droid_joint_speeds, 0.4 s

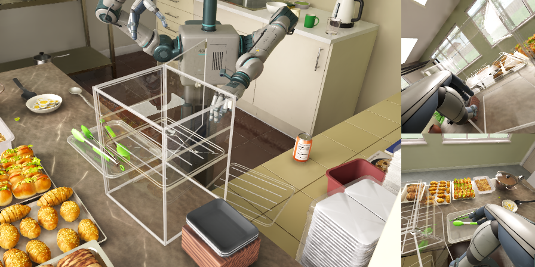R joints 170 54 62 98 40 157 -113, 419 -279 552, 47 32 -82, 0 -93 -37, 93, tips 15 -10 122, 21 103 119, 4 105 123, -13 105 119, -28 101 98. L joints 134 12 43 80 -36 -8 1, 680 -81 344, 35 -31 -88, -67 57 -47, 18, tips 15 -31 122, 24 -64 123, 6 -64 123, -9 -31 78, -18 -33 70. Torso joints 775. Camera 1716 -317 950, -83 15 -53, 15 99 4

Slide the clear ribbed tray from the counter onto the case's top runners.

[0.01, 0.02, 0.00, 0.01, 0.00, 0.00, 0.00, 0.00, 0.000, 0.000, 0.000, 0.000, 0.000, 0.000, 0.000, 0.000, 0.000, 0.000, 0.000, 0.000, 0.000, 0.000, 0.000, -0.30, 0.61, 0.28, 0.10, -0.30, -0.21, -0.25, 0.80, 0.000, 0.000, 0.000, 0.000, 0.000, 0.000, 0.000, 0.000, 0.000, 0.000, 0.000, 0.000, 0.000, 0.000, 0.000, 0.002]
